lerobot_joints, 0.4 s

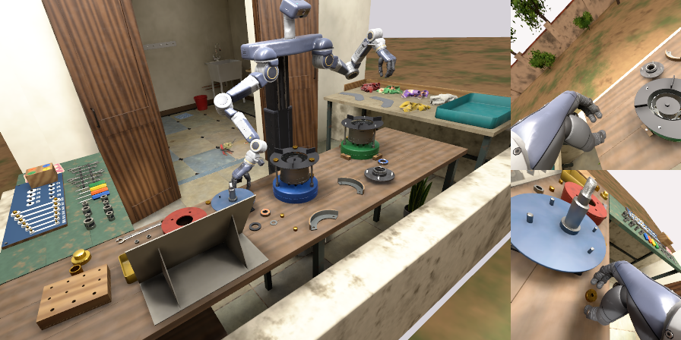R joints 90 64 -125 78 29 -71 127, 294 -561 19, 0 0 -100, -25 -97 0, 41, tips 15 19 125, 24 75 125, 6 75 126, -10 40 66, -22 39 59. L joints 91 71 -46 110 82 -100 2, 372 412 425, 0 -1 -100, -100 10 0, 22, tips 15 -28 124, 24 -65 125, 6 -65 125, -10 -41 65, -22 -39 59. Torso joints 701. Base. Camera 1405 -1134 782, -76 45 -47, 55 83 -9
{"right_j1.pos": 90.0, "right_j2.pos": 63.8, "right_j3.pos": -125.2, "right_j4.pos": 78.0, "right_j5.pos": 29.3, "right_j6.pos": -71.2, "right_j7.pos": 126.8, "right_grip.pos": 42, "right_thumb_x.pos": 14.8, "right_thumb_y.pos": 19.0, "right_thumb_z.pos": 124.7, "right_index_x.pos": 24.2, "right_index_y.pos": 74.5, "right_index_z.pos": 125.5, "right_middle_x.pos": 6.5, "right_middle_y.pos": 74.5, "right_middle_z.pos": 125.7, "right_ring_x.pos": -10.1, "right_ring_y.pos": 39.9, "right_ring_z.pos": 66.1, "right_little_x.pos": -21.5, "right_little_y.pos": 38.8, "right_little_z.pos": 59.2, "left_j1.pos": 90.8, "left_j2.pos": 71.3, "left_j3.pos": -45.8, "left_j4.pos": 110.0, "left_j5.pos": 82.0, "left_j6.pos": -100.0, "left_j7.pos": 2.4, "left_grip.pos": 23, "left_thumb_x.pos": 15.5, "left_thumb_y.pos": -28.1, "left_thumb_z.pos": 124.4, "left_index_x.pos": 23.8, "left_index_y.pos": -65.2, "left_index_z.pos": 125.3, "left_middle_x.pos": 6.3, "left_middle_y.pos": -65.4, "left_middle_z.pos": 125.4, "left_ring_x.pos": -9.9, "left_ring_y.pos": -40.7, "left_ring_z.pos": 65.4, "left_little_x.pos": -21.5, "left_little_y.pos": -38.6, "left_little_z.pos": 59.1, "t1.pos": 701.2, "forward.pos": 0.0, "left.pos": 0.0, "turn_left.pos": 0.0}

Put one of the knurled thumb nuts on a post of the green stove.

{"right_j1.pos": 89.8, "right_j2.pos": 63.1, "right_j3.pos": -125.4, "right_j4.pos": 76.9, "right_j5.pos": 28.8, "right_j6.pos": -70.6, "right_j7.pos": 126.9, "right_grip.pos": 39, "right_thumb_x.pos": 14.8, "right_thumb_y.pos": 21.9, "right_thumb_z.pos": 124.7, "right_index_x.pos": 23.3, "right_index_y.pos": 72.1, "right_index_z.pos": 125.5, "right_middle_x.pos": 6.5, "right_middle_y.pos": 71.3, "right_middle_z.pos": 125.6, "right_ring_x.pos": -10.1, "right_ring_y.pos": 39.9, "right_ring_z.pos": 65.5, "right_little_x.pos": -20.7, "right_little_y.pos": 38.9, "right_little_z.pos": 58.7, "left_j1.pos": 90.7, "left_j2.pos": 71.3, "left_j3.pos": -45.8, "left_j4.pos": 110.0, "left_j5.pos": 82.0, "left_j6.pos": -100.0, "left_j7.pos": 2.5, "left_grip.pos": 23, "left_thumb_x.pos": 15.5, "left_thumb_y.pos": -28.1, "left_thumb_z.pos": 123.7, "left_index_x.pos": 23.6, "left_index_y.pos": -66.0, "left_index_z.pos": 125.2, "left_middle_x.pos": 6.3, "left_middle_y.pos": -65.1, "left_middle_z.pos": 125.0, "left_ring_x.pos": -9.9, "left_ring_y.pos": -40.7, "left_ring_z.pos": 65.2, "left_little_x.pos": -21.3, "left_little_y.pos": -38.6, "left_little_z.pos": 59.0, "t1.pos": 701.1, "forward.pos": 0.0, "left.pos": -0.1, "turn_left.pos": 0.0}
